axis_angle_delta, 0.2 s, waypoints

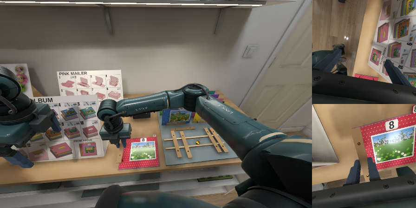R 416 29 74, 0 -1 -100, -27 -96 0, 19. L 401 237 219, 6 16 -99, 96 -27 1, 108. Base. Camera 111 -30 513, 75 -27 -61, -34 -94 0

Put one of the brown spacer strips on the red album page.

right position: 0.0 0.0 -1.0; rotation: 0.39 0.64 -0.66 0.8; gripper: 0.0
left rotation: 0.08 0.51 0.86 0.8
base: 0.0 0.0 0.0
